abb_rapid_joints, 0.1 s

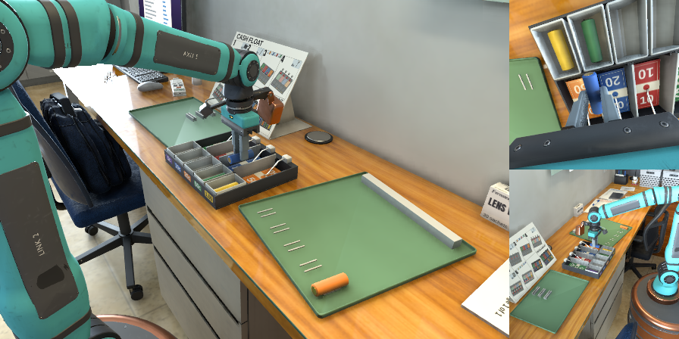R joints -31 -5 116 -1 69 21, 516 268 88, 1 -1 -100, -18 98 -1, 21. Camera 198 -577 561, 34 80 -50, 92 -39 0
MoveAbsJ [-30.8,-4.7,115.6,-0.7,68.8,20.7], vmax, fine, tool0;
g_MoveTo 21.4;

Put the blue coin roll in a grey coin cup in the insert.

MoveAbsJ [-39.4,-5.6,116.5,-0.4,68.7,28.3], vmax, fine, tool0;
g_MoveTo 0.4;
